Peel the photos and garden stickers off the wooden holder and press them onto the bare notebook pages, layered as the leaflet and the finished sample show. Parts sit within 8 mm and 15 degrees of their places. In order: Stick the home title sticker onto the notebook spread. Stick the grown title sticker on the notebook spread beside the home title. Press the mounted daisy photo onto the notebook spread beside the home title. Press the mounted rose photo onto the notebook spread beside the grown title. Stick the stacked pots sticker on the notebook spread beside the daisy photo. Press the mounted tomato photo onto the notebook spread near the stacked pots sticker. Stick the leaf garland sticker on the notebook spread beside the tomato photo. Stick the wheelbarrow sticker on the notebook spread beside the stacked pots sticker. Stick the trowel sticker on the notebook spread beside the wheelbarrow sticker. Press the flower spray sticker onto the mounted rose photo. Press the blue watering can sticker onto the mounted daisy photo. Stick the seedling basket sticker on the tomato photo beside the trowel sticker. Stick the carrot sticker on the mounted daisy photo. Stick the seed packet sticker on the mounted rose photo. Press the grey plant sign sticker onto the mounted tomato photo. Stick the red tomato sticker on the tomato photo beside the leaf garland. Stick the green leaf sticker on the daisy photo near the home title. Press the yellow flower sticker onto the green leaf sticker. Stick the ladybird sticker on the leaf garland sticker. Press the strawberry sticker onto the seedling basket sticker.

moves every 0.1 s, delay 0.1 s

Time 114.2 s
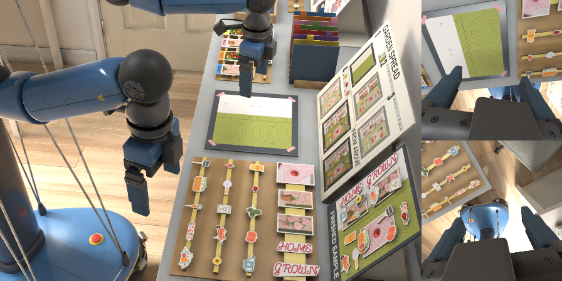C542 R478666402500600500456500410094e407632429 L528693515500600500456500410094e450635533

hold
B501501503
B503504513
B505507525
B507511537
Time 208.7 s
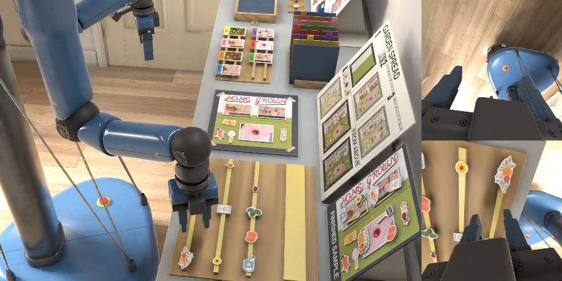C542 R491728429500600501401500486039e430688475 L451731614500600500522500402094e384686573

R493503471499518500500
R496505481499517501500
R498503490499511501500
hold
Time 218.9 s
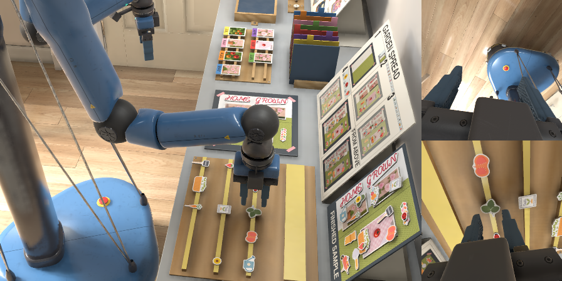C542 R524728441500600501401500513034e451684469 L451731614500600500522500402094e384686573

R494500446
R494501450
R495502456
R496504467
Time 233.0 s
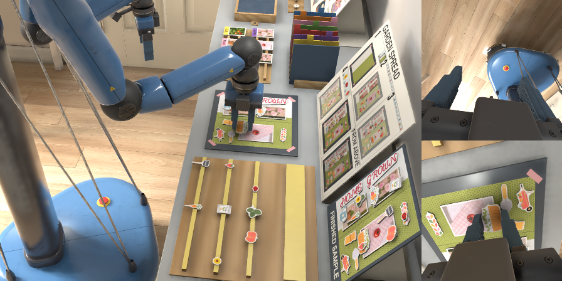C542 R524733521500600499401500514031e451684490 L452731614500600500522500402094e384686573

hold
hold
R500505500
R500509500501500500500
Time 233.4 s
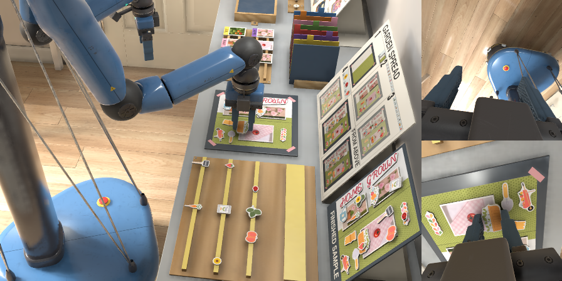C542 R524734521500600499401500514031e451684490 L451731614500600500522500402094e384686573

R500508500
R500505500500499500510
R500502500500499500505
hold
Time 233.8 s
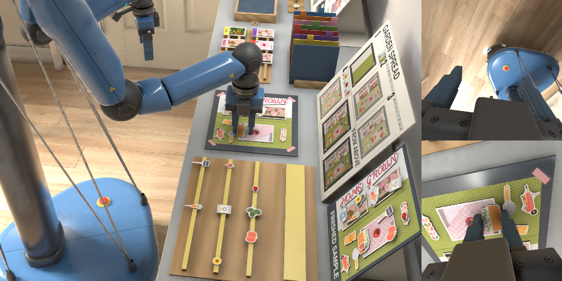C542 R524736521500600500401500513031e451684490 L451731614500600500522500402094e384686573

hold
hold
hold
R500499500
R500496500
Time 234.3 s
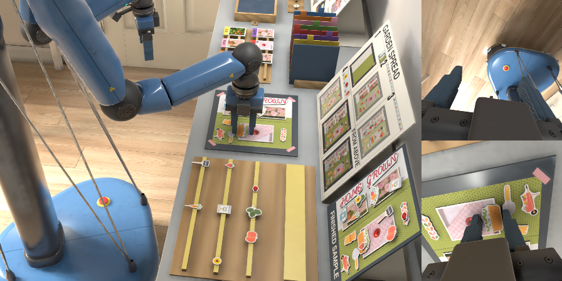C542 R524736521500600500401500513036e451684490 L451731614500600500522500402094e384686573

R500493500500500500476
R500495500
hold
hold
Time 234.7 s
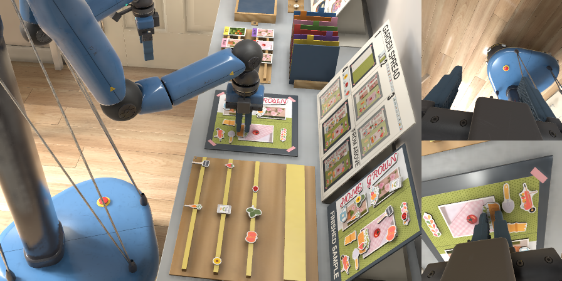C542 R524734521500600500401500513012e451684490 L451731614500600500522500402094e384686573

hold
R500503500
R500506500
R500505500
hold
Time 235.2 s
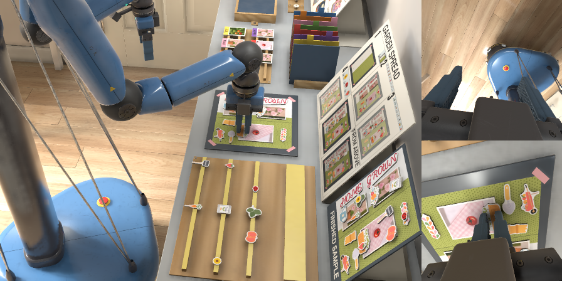C542 R524735521500600500401500513012e451684490 L451731614500600500522500402094e384686573

hold
hold
R500496500
R499489498500499500514
R497485492500492500500
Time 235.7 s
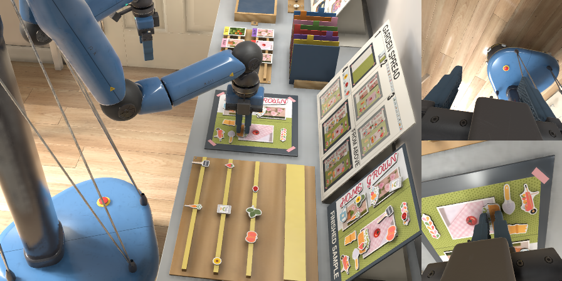C542 R524734521500600500401500513012e451684490 L451731614500600500522500402094e384686573

R493486485500485500500
R489489477500482500500
R486492470500482500500
R486495468500482500500
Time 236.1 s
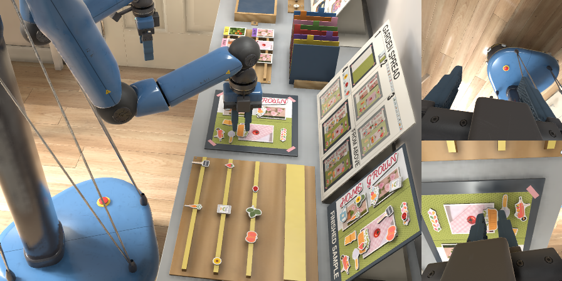C542 R520729513500600500400500491026e445686486 L451731614500600500522500402094e384686573

R486498468500481500500
R486500469499481500500
R486500469499482500500
R486500468500482500500
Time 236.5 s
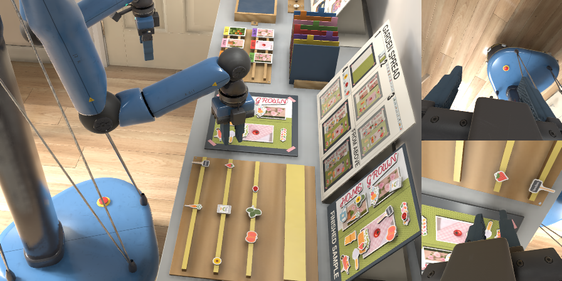C542 R514728499500600500407500463026e437688481 L451731614500600500522500402094e384686573

R486500468500481500500
R486500469499481500500
R486500468499482500500
R486500468499482501500
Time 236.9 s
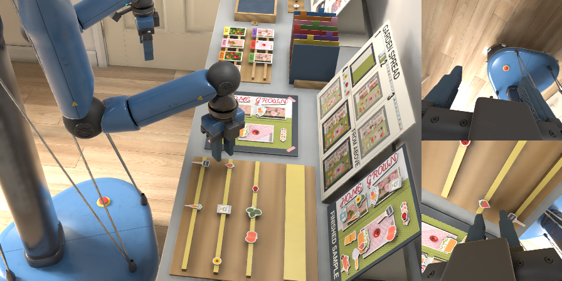C542 R507728485500600500421501438026e429689479 L451731614500600500522500402094e384686573

R486500469499481501500
R487500469500481500500
R486500468500481500500
R486500468499481500500
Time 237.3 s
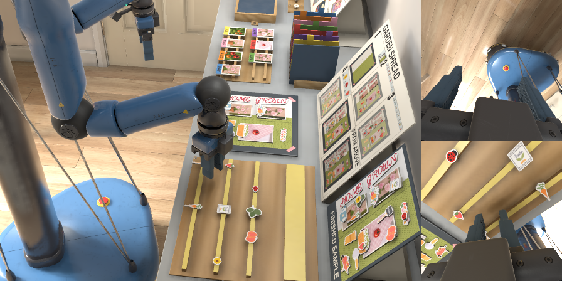C542 R501728471500600501442501418026e423689479 L451731614500600500522500402094e384686573

R486501469499482500500
R487502471499482500500
R489502474499481500500
R492504481499481500500
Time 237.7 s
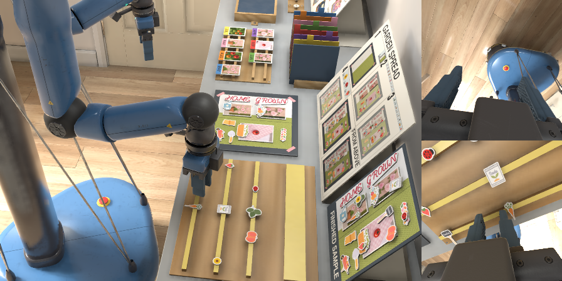C542 R495728458500600500467500406026e420688480 L451731614500600500522500402094e384686573

R495505487500483500500
R497503493500490500500
hold
hold
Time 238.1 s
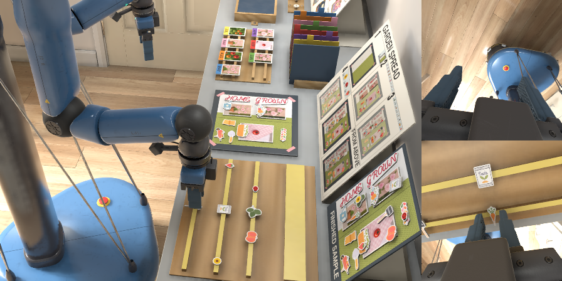C542 R493730453500600501487501401026e420688481 L451731614500600500522500402094e384686573

hold
R500506500499499500500
R500512500
R500512500
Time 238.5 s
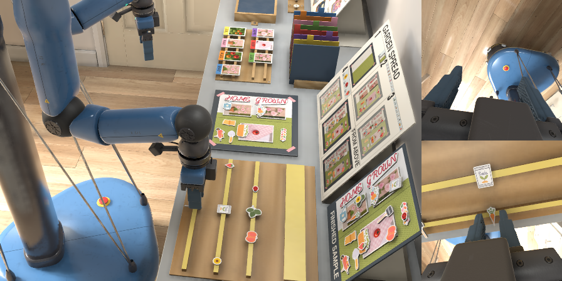C542 R493732453500600500488500401026e419688481 L451731614500600500522500402094e384686573

R500508500
R500505500
hold
R500501500
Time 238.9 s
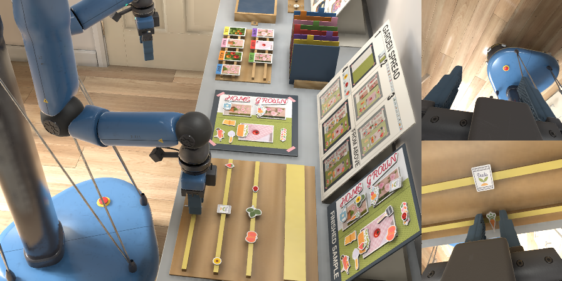C542 R493735453500600500488500401026e419688481 L451731614500600500522500402094e384686573

R500500500500500500483
hold
hold
hold
hold
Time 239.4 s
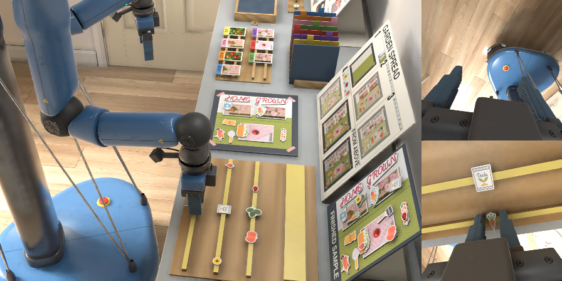C542 R493735453500600500488500401016e419688481 L451731614500600500522500402094e384686573

hold
hold
R500500500500500500494
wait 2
R500495500
R500489502
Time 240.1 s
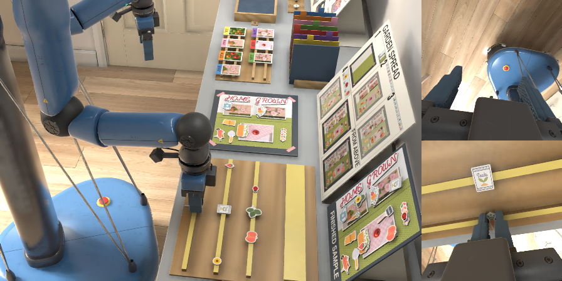C542 R493734453500600500488500401014e419688481 L451731614500600500522500402094e384686573

R503486513
R508487525
R512489538
R516492547
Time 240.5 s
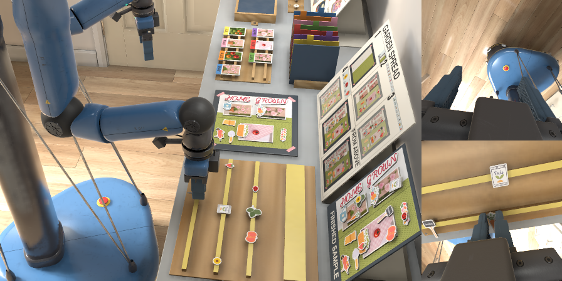C542 R496729463500600499488499401014e420688480 L451731614500600500522500402094e384686573

R517496551
R516499551
R516500551
R516500551
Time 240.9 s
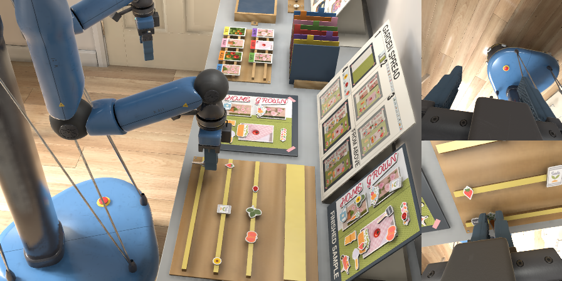C542 R504728486500600499488499401014e426689479 L451731614500600500522500402094e384686573

R516500552
R517500552
R517500552
R517500551
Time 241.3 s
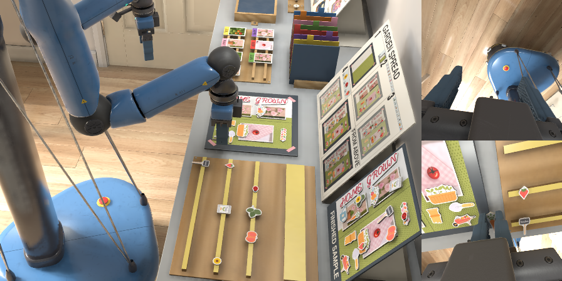C542 R512728511500600499488499401014e438688483 L451731614500600500522500402094e384686573

R517500551
R516501551501501500500
R515504547
R514507542
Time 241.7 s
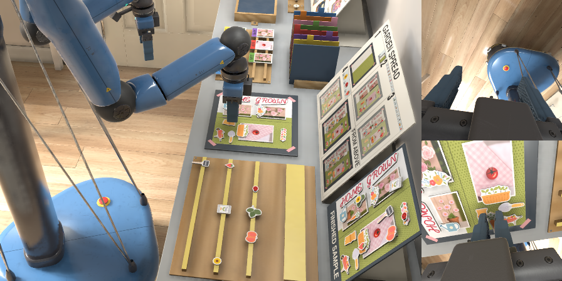C542 R518729530500600499487499401014e450684492 L451731614500600500522500402094e384686573

R511510532
R507512521
R503508510
hold
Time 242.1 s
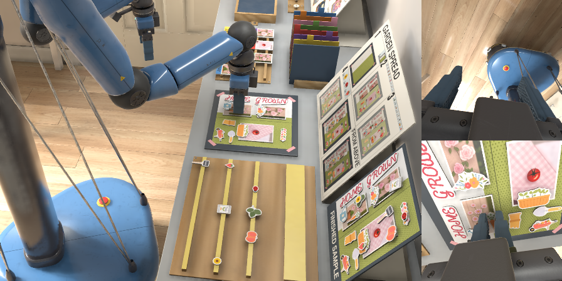C542 R522733540500600499487499401014e455682498 L452731614500600500522500402094e384686573

hold
hold
R501505499
R502509499
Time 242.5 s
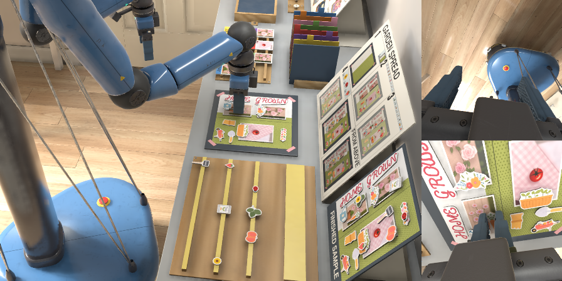C542 R522735540500600500487500401014e455682497 L451731614500600500522500402094e384686573

R501508499
R500504500500500500510
R500502500500500500505
hold
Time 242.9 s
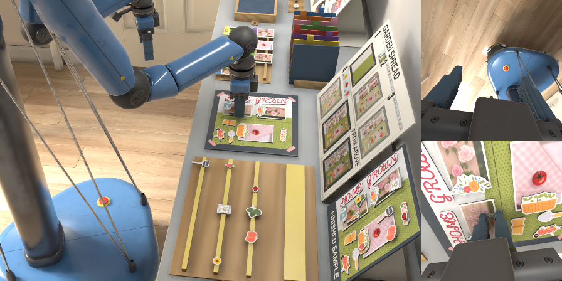C542 R522736540500600500487500401014e455682497 L451731614500600500522500402094e384686573

hold
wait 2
R500500500
R500497500
R500494500500500500488
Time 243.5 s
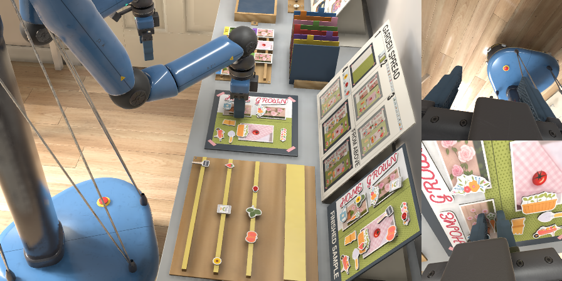C542 R522736540500600500487500401019e455682497 L451731614500600500522500402094e384686573

R500494500
hold
hold
R500501500
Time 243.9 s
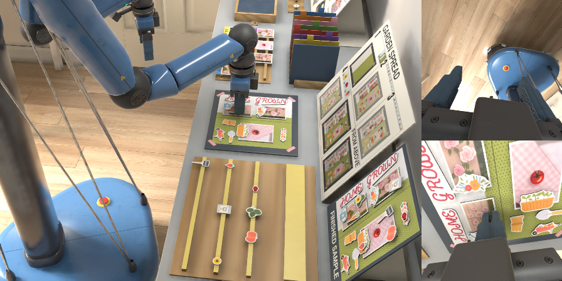C542 R522734540500600500487500401004e455682497 L451731614500600500522500402094e384686573

R500504500
R500506500
R500504500
hold
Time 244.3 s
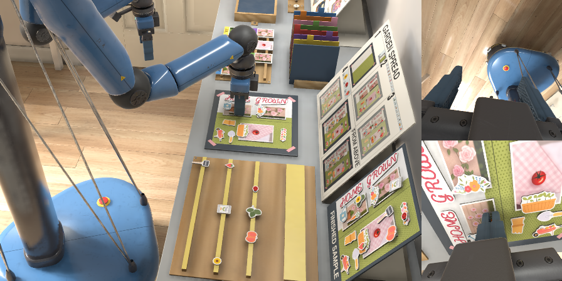C542 R522735540500600500487500401004e455682497 L451731614500600500522500402094e384686573

hold
R500496500
R499490498500500501532
R498486488
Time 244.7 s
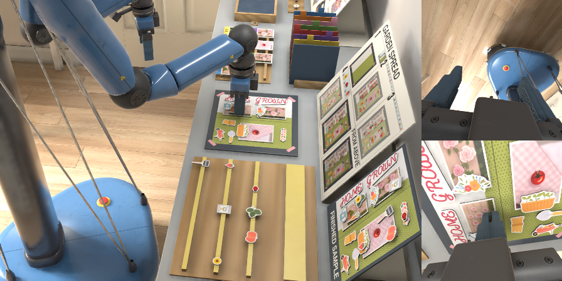C542 R522733540499600500487500401004e455682497 L452731614500600500522500402094e384686573

R496485475
R494488461
R494492451
R493496448
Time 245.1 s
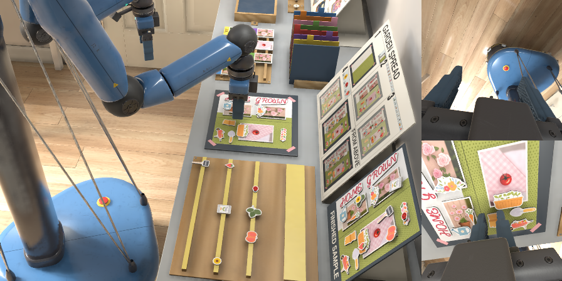C542 R520728524499600500487500401032e449685490 L451731614500600500522500402094e384686573

R493498447
R493500447
R493500448
R493500448
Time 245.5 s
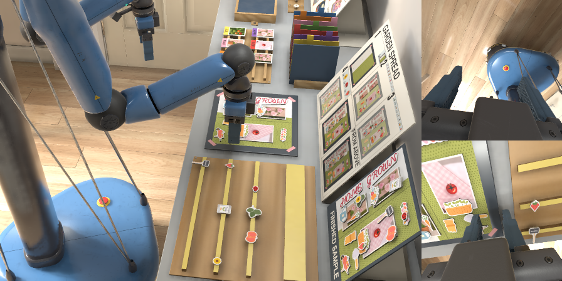C542 R516728501499600500487500401036e441687483 L451731614500600500522500402094e384686573

R493500447
R492500447
R493500448
R493501448
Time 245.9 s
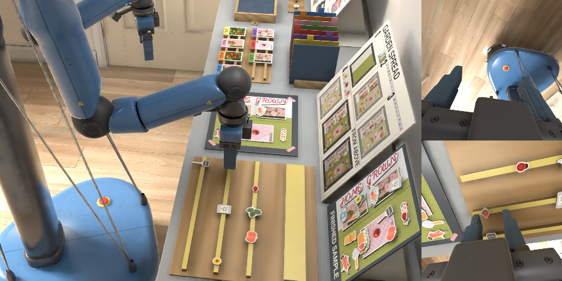C542 R513728478499600501487500401036e436688479 L451731614500600500522500402094e384686573

R493501448
R493501452
R494502457
R496504467
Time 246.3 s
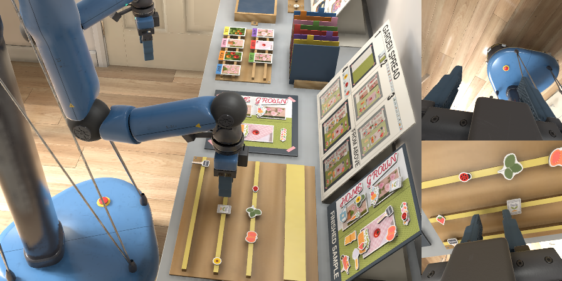C542 R509728457499600501487500401036e435688476 L451731614500600500522500402094e384686573

R498505478
R499504489
hold
hold
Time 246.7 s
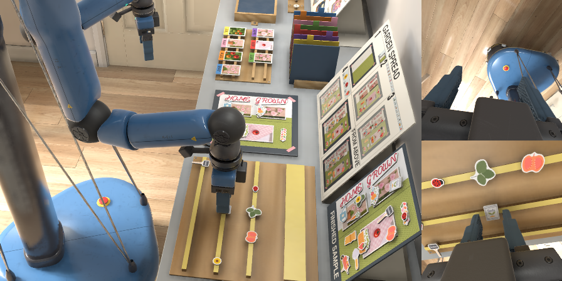C542 R509730451499600500487500401036e435688476 L451731614500600500522500402094e384686573

hold
R501506500500499499500
R501512500
R500512500
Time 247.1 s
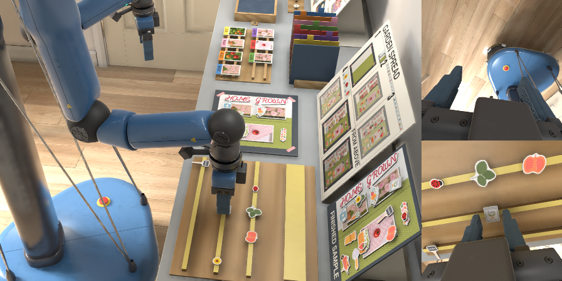C542 R509733451500600500488500401036e434688476 L451731614500600500522500402094e384686573

R500508500
R500504500
R500502500
hold
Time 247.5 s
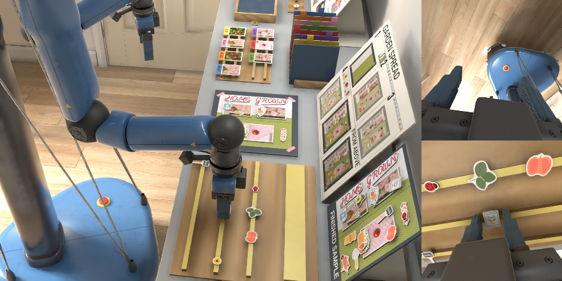C542 R509735451500600500488500401036e434688476 L451731614500600500522500402094e384686573

hold
R500500500500500500481
hold
hold
hold
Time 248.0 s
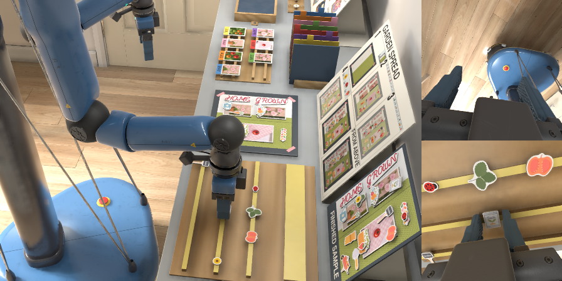C542 R509735451500600500488500401024e434688476 L451731614500600500522500402094e384686573

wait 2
R499500500500500500491
hold
R500499500
hold
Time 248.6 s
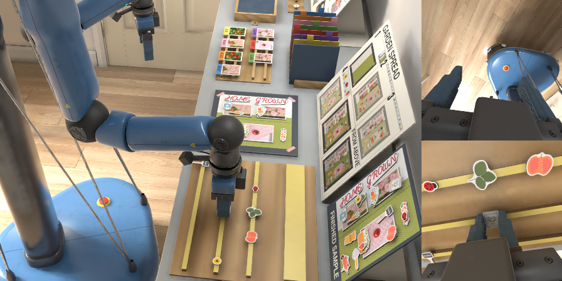C542 R509735451500600500488500401023e434688476 L451731614500600500522500402094e384686573

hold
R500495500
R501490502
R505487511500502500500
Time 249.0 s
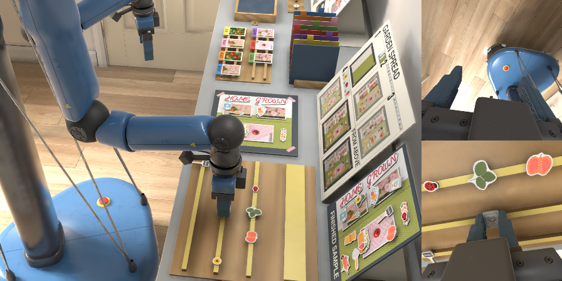C542 R509734451500600500487500401023e434688476 L451731614500600500522500402094e384686573

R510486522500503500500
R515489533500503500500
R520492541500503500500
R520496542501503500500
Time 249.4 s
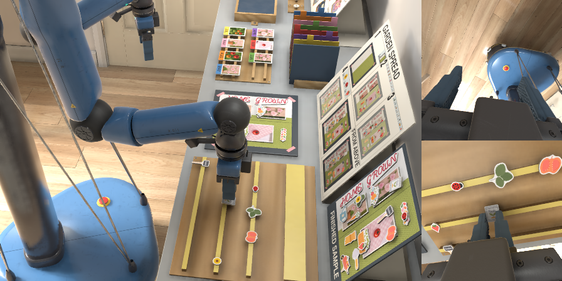C542 R516728465500600499483499402014e439688477 L451731614500600500522500402094e384686573

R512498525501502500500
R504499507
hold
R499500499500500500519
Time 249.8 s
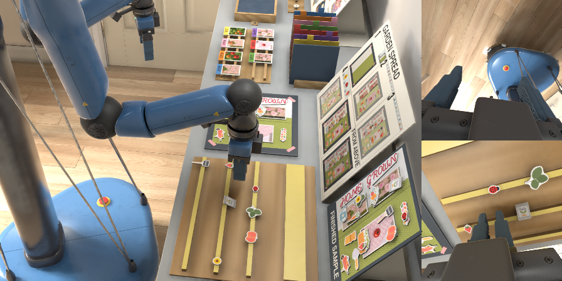C542 R519728471500600500481500402014e441687478 L452731614500600500522500402094e384686573

R493501487500498500500
R486503471500496500500
R485505467501495500500
R487507472500495500500
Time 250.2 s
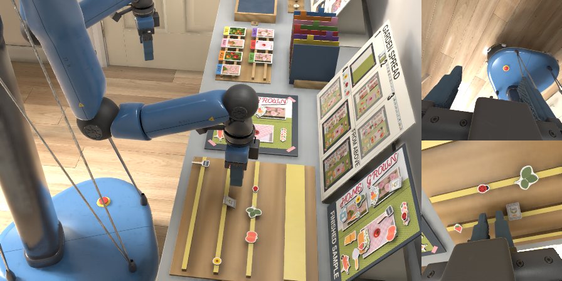C542 R514729462500600500486500401030e438688476 L451731614500600500522500402094e384686573

R492505483
hold
R500500500
R500500501500500500500
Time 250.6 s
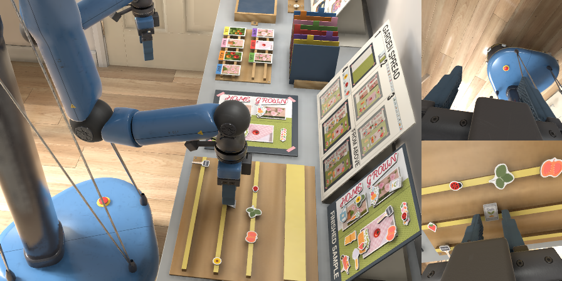C542 R512730457500600500488500401033e436688476 L451731614500600500522500402094e384686573

hold
hold
R500501499501500506500
R501501500501501512500
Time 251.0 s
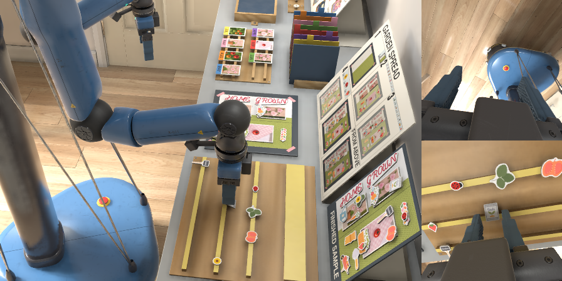C542 R512731457499600500488500401033e438688476 L451731614500600500522500402094e384686573

R501500500501501510500
hold
hold
hold
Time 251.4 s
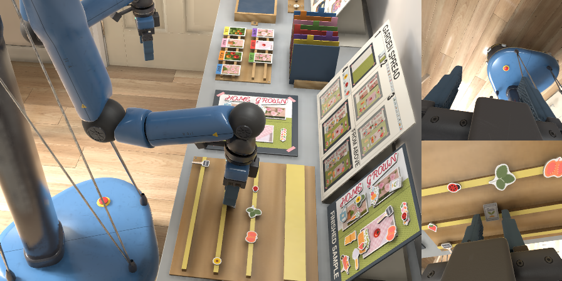C542 R512731457487599502487500401033e443687475 L452731614500600500522500402094e384686573

hold
hold
R501501500 L500499500
Re499497500 L500496500e500496500
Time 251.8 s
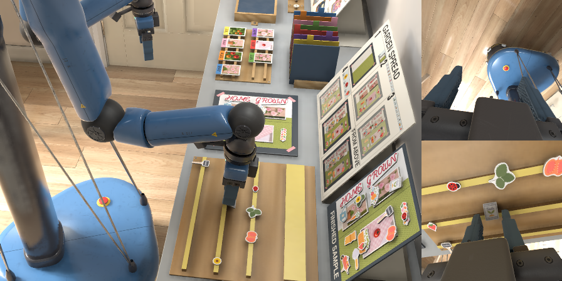C542 R512731457488599502487500401033e443687475 L451731614500600500522500402094e384686573

Re498492501 L500492500e500492500
R499500500e497488501 L500488500e500488500
R499501500e497486501 L500486500e500485500
Re497483501 L500484500e500483500
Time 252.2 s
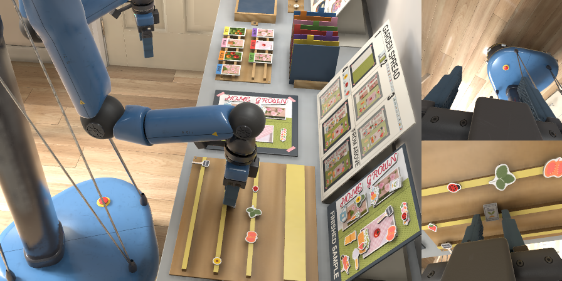C542 R512731457487599502487500401033e442682475 L451727614500600500522500402094e384681573

Re498482501 L500482500e500481500
Re498481501 L500481500e500481500
Re498481500 L500481500e500481500
Re499482500 L500482500e500482500
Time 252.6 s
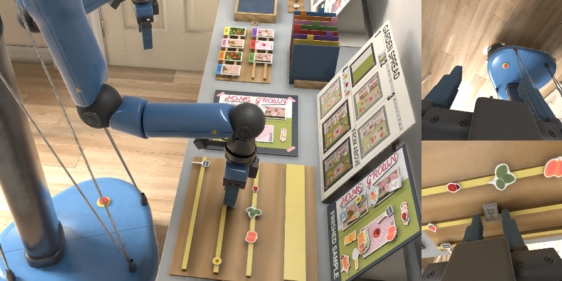C542 R512731457487599502487500401033e442674475 L452719614500600500522500402094e384673573

R500499500e499484500 L500484500e500483500
Re500486500 L500486500e500486500
Re500490500 L500490500e500490500
R500499500 L500494500e500494500
